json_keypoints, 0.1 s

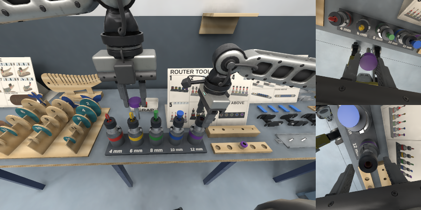R 349 -238 169, 0 1 -100, 98 -22 0, 62. L 345 -4 287, 0 0 -100, -14 -99 0, 33. Base. Camera 122 -18 463, 73 -16 -66, -21 -98 0
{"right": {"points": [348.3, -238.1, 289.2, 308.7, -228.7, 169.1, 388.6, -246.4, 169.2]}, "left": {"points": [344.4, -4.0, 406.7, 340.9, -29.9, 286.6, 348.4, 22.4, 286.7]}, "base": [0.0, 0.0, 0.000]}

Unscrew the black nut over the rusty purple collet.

{"right": {"points": [347.2, -237.9, 272.2, 307.6, -228.6, 152.1, 387.6, -246.0, 152.3]}, "left": {"points": [344.3, -3.9, 407.1, 341.6, -24.9, 287.1, 347.6, 17.6, 287.2]}}
